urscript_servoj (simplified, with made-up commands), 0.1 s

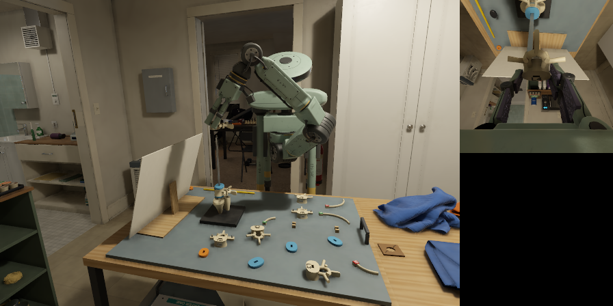R joints -33 114 48 79 54 102 -161, 649 -198 1246, 0 -53 -85, 100 0 0, 49. Torso joints 617. Base. Camera 1514 111 1355, -93 -28 -24, -28 96 -4
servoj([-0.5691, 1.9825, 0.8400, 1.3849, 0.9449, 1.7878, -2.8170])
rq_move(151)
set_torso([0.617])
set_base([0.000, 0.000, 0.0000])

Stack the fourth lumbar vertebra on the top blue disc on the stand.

servoj([-0.5940, 1.9587, 0.8351, 1.4606, 0.9405, 1.7584, -2.8483])
rq_move(168)
